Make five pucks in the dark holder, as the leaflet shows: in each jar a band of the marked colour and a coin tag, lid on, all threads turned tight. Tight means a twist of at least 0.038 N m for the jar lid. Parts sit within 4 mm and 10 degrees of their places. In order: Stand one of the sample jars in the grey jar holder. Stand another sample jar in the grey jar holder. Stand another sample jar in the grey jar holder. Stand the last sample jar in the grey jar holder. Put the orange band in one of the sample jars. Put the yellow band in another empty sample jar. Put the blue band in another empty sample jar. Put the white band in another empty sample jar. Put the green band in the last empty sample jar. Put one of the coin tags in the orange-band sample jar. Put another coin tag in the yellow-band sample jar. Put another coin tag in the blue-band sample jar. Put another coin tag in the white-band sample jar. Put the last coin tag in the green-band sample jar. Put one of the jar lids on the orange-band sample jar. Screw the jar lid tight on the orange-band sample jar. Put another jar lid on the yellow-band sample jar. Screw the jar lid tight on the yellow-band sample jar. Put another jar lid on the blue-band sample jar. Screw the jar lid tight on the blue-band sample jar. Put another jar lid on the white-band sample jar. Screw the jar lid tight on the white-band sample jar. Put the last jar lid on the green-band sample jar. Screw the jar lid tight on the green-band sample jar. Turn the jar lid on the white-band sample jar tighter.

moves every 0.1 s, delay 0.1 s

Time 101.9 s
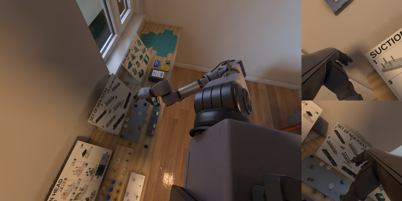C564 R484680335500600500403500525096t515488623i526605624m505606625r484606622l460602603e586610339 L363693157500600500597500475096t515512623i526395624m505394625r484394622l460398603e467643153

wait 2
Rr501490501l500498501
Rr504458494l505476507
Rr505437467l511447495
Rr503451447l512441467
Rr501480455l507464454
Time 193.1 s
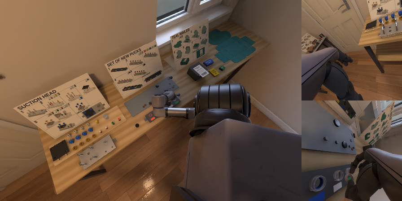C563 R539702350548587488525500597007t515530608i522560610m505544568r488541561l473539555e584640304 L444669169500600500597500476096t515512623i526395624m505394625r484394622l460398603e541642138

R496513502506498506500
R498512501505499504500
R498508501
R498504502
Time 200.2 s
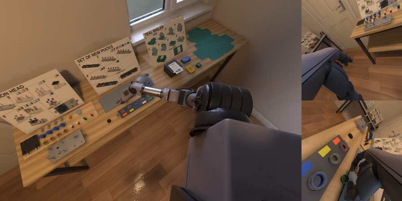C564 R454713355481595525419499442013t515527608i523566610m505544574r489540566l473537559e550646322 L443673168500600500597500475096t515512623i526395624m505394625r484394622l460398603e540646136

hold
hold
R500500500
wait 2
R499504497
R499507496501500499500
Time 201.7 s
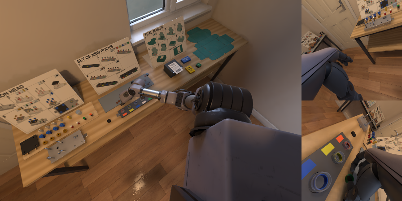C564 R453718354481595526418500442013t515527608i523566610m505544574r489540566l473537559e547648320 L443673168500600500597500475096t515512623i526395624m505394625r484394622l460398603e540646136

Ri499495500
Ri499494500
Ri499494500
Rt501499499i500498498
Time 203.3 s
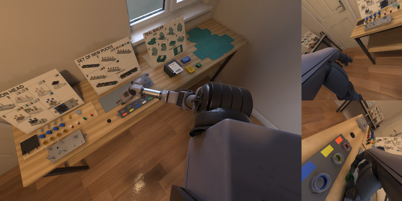C564 R454715354482595525417499444007t515530608i522560610m505544568r488541561l473538555e548647320 L443673168500600500597500475096t515512623i526395624m505394625r484394622l460398603e540646136

R535482511496524499500
R543486513496530499500
R546490514496533500500
R547494515497534500500
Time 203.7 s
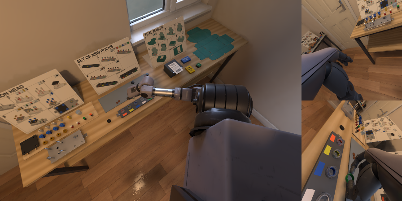C564 R471708359493597525402498480007t515530608i522560610m505544568r488541561l473538555e566642324 L443673168500600500597500475096t515512623i526395624m505394625r484394622l460398603e540646135

R546497515499533499500
R545499514500533499500
R537500512501528499500
R528500509501521499500
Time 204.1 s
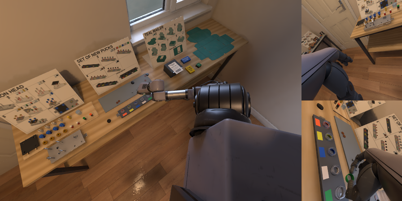C564 R491707365506597522404500528007t515530608i522560610m505544568r488541561l473538555e583634325 L443673168500600500597500475096t515512623i526395624m505394625r484394622l460398603e540646135

R515500505501511500500
R505501502501504500500
hold
hold
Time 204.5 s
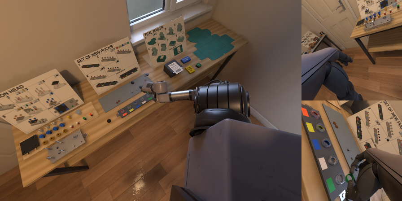C564 R496707367509597522409499542007t515530608i522560610m505544568r488541561l473538555e587631325 L443673168500600500597500475096t515512623i526395624m505394625r484394622l460398603e540646136

R499509499
R497516498500500499500
R497515497
R499508499
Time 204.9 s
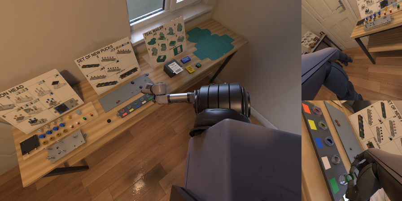C564 R495711367510597522409500542007t515530608i522560610m505544568r488541561l473538555e585635321 L443673168500600500597500475096t515512623i526395624m505394625r484394622l460398603e540646136

R500504499
R499502498499500501500
R499502499494500503500
R501502502488500505500
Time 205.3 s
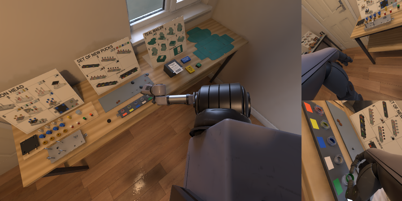C564 R495713366509598520409500542007t515530608i522560610m505544568r488541561l473538555e584637319 L443673168500600500597500475096t515512623i526395624m505394625r484394622l460398603e540646136

R502502505486500506500
R502502504486500506500i500498499
R501502502491500504500t500501500i500499500
Rt500499500i500501500
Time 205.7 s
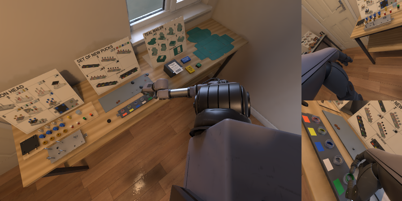C564 R495714367501600501409501542007t515530608i522560610m505544568r488541561l473538555e585631327 L443673168500600500597500475096t515512623i526395624m505394625r484394622l460398603e540646136

hold
Rt500498500i500502500
Ri500502500
Rt500496500i500504500
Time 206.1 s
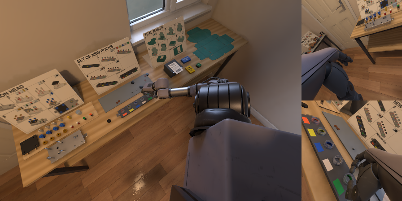C564 R495714367501600500409500542009t515528608i522561610m505544568r488541561l473538555e585630328 L443673168500600500597500475096t515512623i526395624m505394625r484394622l460398603e540646136

Rt500496500
Rt500496500
Rt500498500i500501500
hold
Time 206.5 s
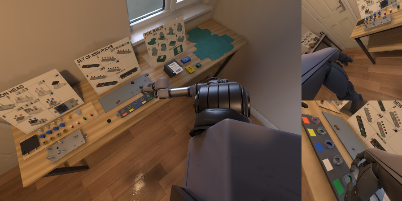C564 R495714367501600500409501542015t515524608i522564610m505544568r488541561l473538555e585630328 L443673168500600500597500475096t515512623i526395624m505394625r484394622l460398603e540646136

Rt500501500i500502500m500500502r500500501l500500501
Rt500502500m500500504r500499503l500499503
Rt501503500i500501500m500500504r500499504l500499503
Rm500500503l500500503
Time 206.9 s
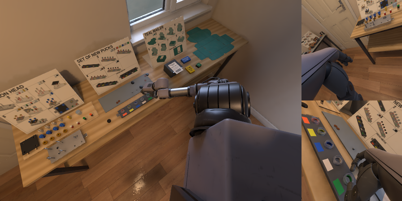C564 R495714367501600500409500542014t515525608i523566610m505544571r489540563l473538557e585630328 L443673168500600500597500475096t515512623i526395624m505394625r484394622l460398603e540646136

R500499500i500498500m500500502r500500502l500500502
R500495500i500498499l500500501
R498491500t500502500i500497499m500500499r500500499l500500499
R486493497500504501500t500499500i500499500m500500501r500500501l500499500
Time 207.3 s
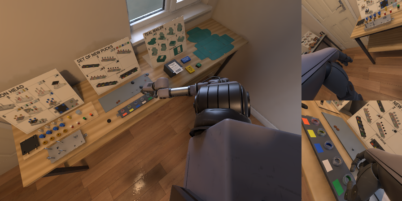C564 R495713367501600500409500542012t516527608i522564609m505544574r489540566l473538559e585630329 L443673168500600500597500475096t515512623i526395624m505394625r484394622l460398603e540646136

R471497493500508501500t500502500i500498500m500500499r500500499l500500499
R455499489500512500500t500501500i500501500m500500501r500500501l500500501
R445500488500515499500i500501500
R439500487500516500500
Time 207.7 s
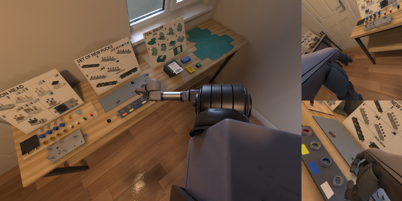C564 R480711364500600500416500555010t516528608i522563609m505544574r489540566l473537559e577639322 L443673168500600500597500475096t515512623i526395624m505394625r484394622l460398603e540646136

R439501487500516500500
R438503487501517500500
R440505487501516500500
R451508489501513500500
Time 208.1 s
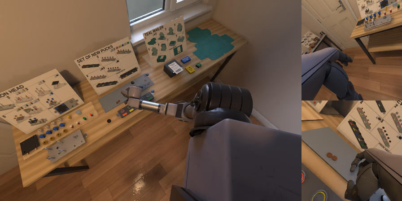C564 R453713358500600499432500574010t516529608i522564609m505544574r489540566l473538560e547654306 L443673168500600500597500475096t515512623i526395624m505394625r484394622l460398603e540646136

R464510492501510500500
R481507495501505500500
R494503498500502500500
hold
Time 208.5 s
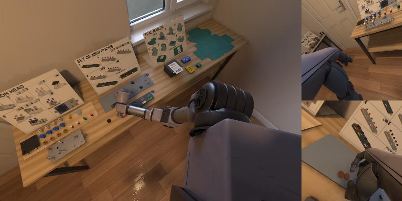C564 R440716355500600500442500581010t516529608i522564609m505544574r489540566l473538560e527654298 L443673168500600500597500475096t515512623i526395624m505394625r484394622l460398603e540646136

hold
R497503501
R494506501
R495507501
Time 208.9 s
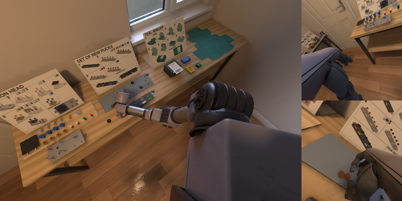C564 R440717355500600500442500582010t516529608i522564609m505544574r489540566l473538560e526654298 L443673168500600500597500475096t515512623i526395624m505394625r484394622l460398603e540646136

R498508500
R500507500
hold
hold
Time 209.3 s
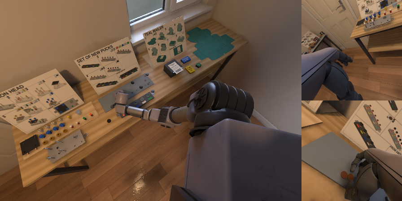C564 R439719355500600500442500581010t516529608i522564609m505544574r489540566l473538560e523653298 L443673168500600500597500475096t515512623i526395624m505394625r484394622l460398603e540646136

R501501500t500501501i500499501
Rt500504501i500496501
hold
Rt500504500i500495500
Ri500495500
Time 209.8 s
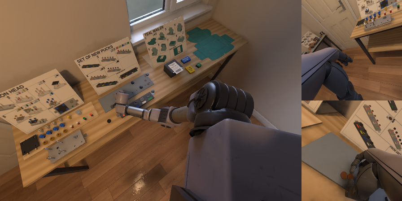C564 R439719355500600500442500581004t516532608i522560610m505544574r489540566l473538560e523653298 L443673168500600500597500475096t515512623i526395624m505394625r484394622l460398603e540646136

Rt500498500i500499500
Rt500501498i500498498m500500499r500500499l500500499
Rt501503498i500497498m500500497r500500497l500500497
Rt501504499i500496499
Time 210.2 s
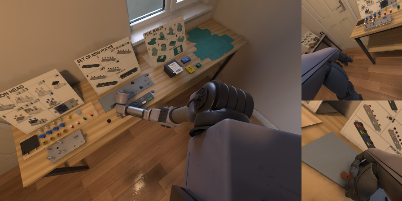C564 R439719355500600500442500582004t515532608i522559609m505544574r489540566l473538559e523653298 L443673168500600500597500475096t515512623i526395624m505394625r484394622l460398603e540646136

Rm500500497r500500497l500500497
Rm500500497r500500497l500500498
Ri500496498m500500497r500500497l500500498
hold
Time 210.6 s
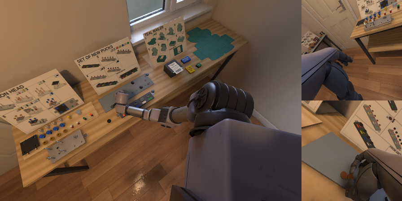C564 R439719355500600500442500582004t516532608i522558610m505544569r489540561l473538556e523653298 L443673168500600500597500475096t515512623i526395624m505394625r484394622l460398603e540646136

Rm500500497r500501497l500501498
hold
hold
R501498499m500501498r500501499l500501499
R502493497500499500500
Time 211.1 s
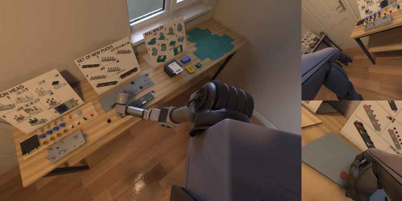C564 R439719355500600500442500582004t516532608i522558610m505544566r488541558l473538553e523653298 L443673168500600500597500475096t515512623i526395624m505394625r484394622l460398603e540646136

R506481489500495500500
R511473479500490500500
R518479467500484500500
R522489460500481499500
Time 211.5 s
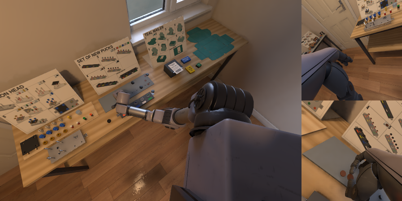C564 R441712350500600500436500577005t516531608i522558610m505545564r488542557l472539553e530655296 L443673168500600500597500475096t515512623i526395624m505394625r484394622l460398603e540646136

R520495463500482499500
R514499473499487500500
R507499485499493500500
R503500495
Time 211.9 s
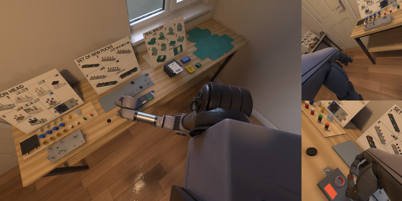C564 R449709335500600500419500559005t516531608i522558610m505545564r488542557l472539553e543657289 L443673168500600500597500475096t515512623i526395624m505394625r484394622l460398603e540646136

hold
hold
R497508498
R494515496
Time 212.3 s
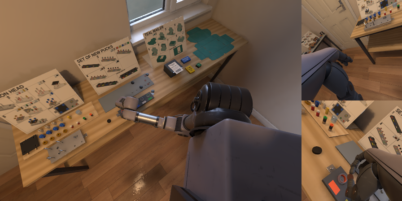C564 R450709334500600500418500557005t516531608i522558610m505545564r488542557l472539553e544657288 L443673168500600500597500475096t515512623i526395624m505394625r484394622l460398603e540646136

R495513496
R499507499
R500503500
R500501500t500503499i500497499
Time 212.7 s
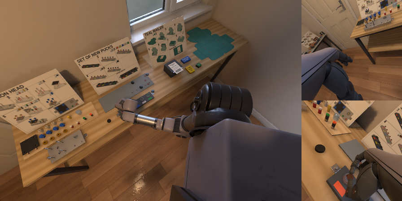C564 R448714333500600500418500557005t516531608i522558610m505545564r488542557l472539553e542658286 L443673168500600500597500475096t515512623i526395624m505394625r484394622l460398603e540646136

Rt500501500i500499500
Rt500499500i500501500
hold
Rt500498500i500502500
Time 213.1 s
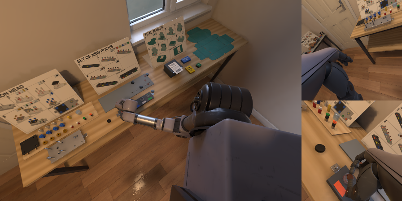C564 R448714333500600500418500557005t515531609i522558610m505545564r488542557l472539553e542658286 L443673168500600500597500475096t515512623i526395624m505394625r484394622l460398603e540646136

Rt500496500i500505500m500499504r500499504l500499503
Rt500497500i500505500m500500506r500499505l500499504
Rt500499500m500500506r500498506l500499505
Rm500500505r500499505
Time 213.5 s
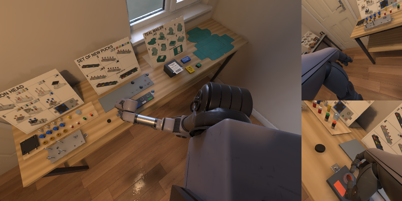C564 R448714333500600500418500557010t515528608i522563610m505544568r488541561l473538555e542658286 L443673168500600500597500475096t515512623i526395624m505394625r484394622l460398603e540646136

Rm500499504l500499502
Rl500500501
Rl500500501
hold
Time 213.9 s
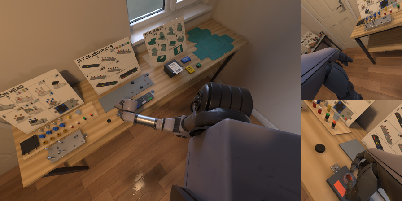C564 R448714333500600500418500557010t515528608i522564610m505543574r489540566l473538559e542658286 L443673168500600500597500475096t515512623i526395624m505394625r484394622l460398603e540646136

hold
R500496500
R499493502
R494495510
R488497521
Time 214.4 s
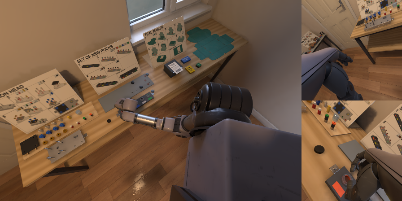C564 R448712334500600500418500557010t515528608i522564610m505543574r489540566l473538559e542657287 L443673168500600500597500475096t515512623i526395624m505394625r484394622l460398603e540646136

R481500532
R477503538
R480507534
R485510525
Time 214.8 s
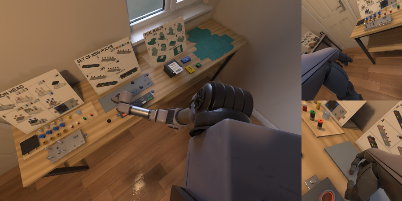C564 R440713348500600500418501557010t515528608i522564610m505543574r489540566l473538559e533655297 L443673168500600500597500475096t515512623i526395624m505394625r484394622l460398603e540646136

R493508513
R498503503
hold
hold
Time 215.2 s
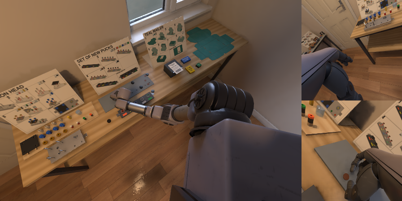C564 R437716353500600500418501557010t515528608i522564610m505543574r489540566l473538559e527653301 L443673168500600500597500475096t515512623i526395624m505394625r484394622l460398603e540646136

hold
hold
R497502498
R493505497500499501500
R494507497
